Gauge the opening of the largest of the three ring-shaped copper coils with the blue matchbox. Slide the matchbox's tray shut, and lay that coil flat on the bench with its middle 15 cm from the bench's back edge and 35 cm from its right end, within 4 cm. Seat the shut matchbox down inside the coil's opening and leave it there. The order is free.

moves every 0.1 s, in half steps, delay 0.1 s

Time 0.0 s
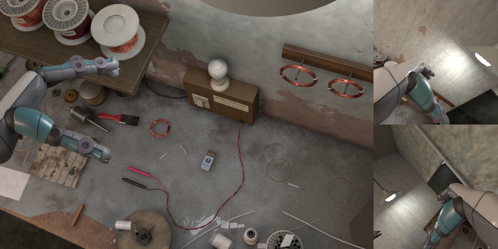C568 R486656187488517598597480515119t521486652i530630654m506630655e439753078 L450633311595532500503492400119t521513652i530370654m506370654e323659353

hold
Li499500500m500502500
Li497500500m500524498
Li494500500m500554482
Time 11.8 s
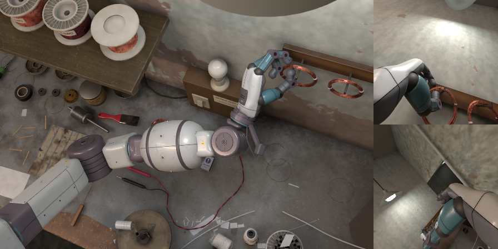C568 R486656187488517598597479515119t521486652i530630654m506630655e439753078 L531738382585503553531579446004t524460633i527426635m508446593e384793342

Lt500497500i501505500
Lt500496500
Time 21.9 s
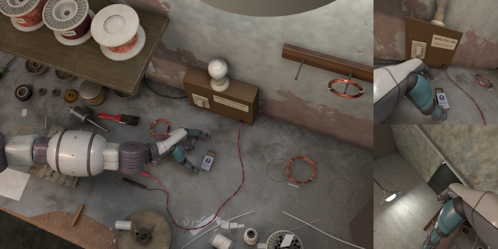C568 R486656187488517598597479515119t521486652i530630654m506630655e439753078 L462844360567570477467500405078t521508653i521375654m508445593e303785346

hold
hold
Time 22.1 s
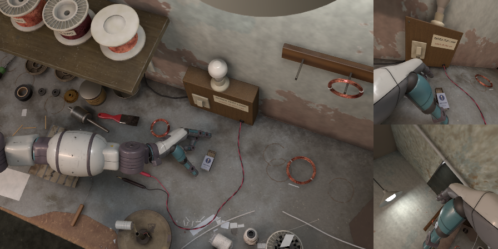C568 R486656187488517598597479515119t521486652i530630654m506630655e439753078 L462844360567570477467500405084t521513652i522372653m508445593e303785346

Li500499500
Lt500495502i500505502
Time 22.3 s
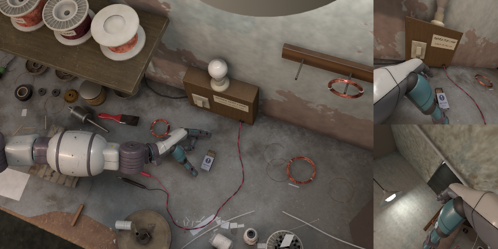C568 R486656187488517598597479515119t521486652i530630654m506630655e439753078 L462844360567570477467500405085t521514652i522371653m508445593e303785346

L503500497t500491501i500512502
L505502494500502500500t500488501
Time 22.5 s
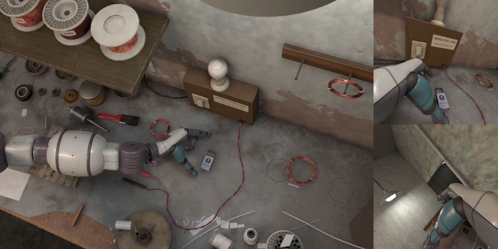C568 R486656187488517598597479515119t521486652i530630654m506630655e439753078 L462844360567570477467500405085t521513652i521371653m508445593e303785346

L507504493t500488500i500506500
L507506493500502500500i500503500
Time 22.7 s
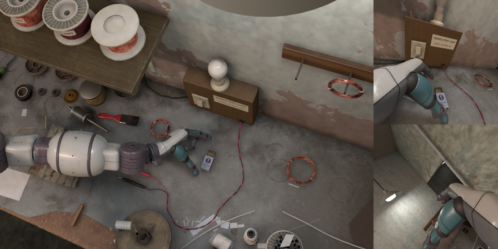C568 R486656187488517598597479515119t521486652i530630654m506630655e439753078 L462844359567571477467500406071t521505653i522382655m508445593e304786346

L507506493500502500500t500496499i500504500
L508506494500502500500t500504499i500502500
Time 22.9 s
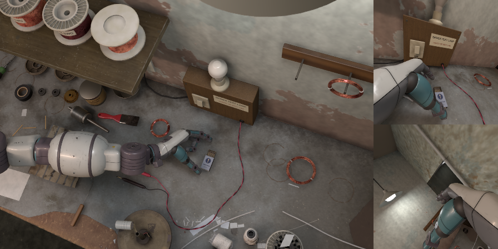C568 R486656187488517598597479515119t521486652i530630654m506630655e439753078 L463845358567571476466500406063t521498654i522383655m508445593e305786346

L507506496500502500500t500501500i500507500m500500499
L507508496500502500500i500501500m500501500e509494508
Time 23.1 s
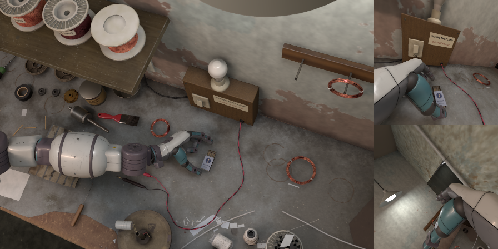C568 R486656187488517598597479515119t521486652i530630654m506630655e439753078 L464845357567570476465500406064t521500654i522385655m508445593e306787346

L508510497500502500500i500502500m500500499e509496508
L508510497500502500500t500492500i500507500m500500497e509502503
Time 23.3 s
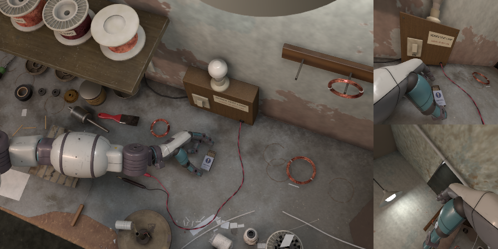C568 R486656187488517598597479515119t521486652i530630654m506630655e440753078 L465846357566570475465500407062t521499654i522388655m508446593e307786347

L507508498500502500500t500488501i500513501m500501496e507502501
L507506498500502500500t500500499i500497500m500500501e507502501
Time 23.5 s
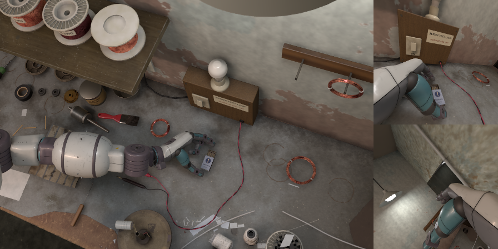C568 R487656187488517598597480515119t521486652i530630654m506630655e440753078 L465847357566571475464500407060t521498654i522389655m508446592e307786347

L503510497e504504498
L501512499t500507499e501506496
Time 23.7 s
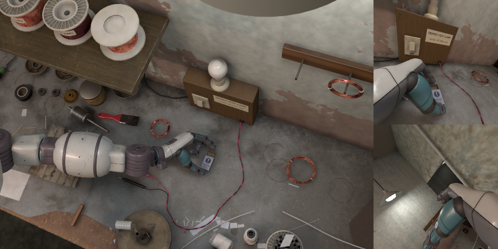C568 R486656187488517598597479515119t521486652i530630654m506630655e439753078 L466848356566571474463500407053t521493654i522393655m508446591e308787347

L500510500e500508494
L499514501
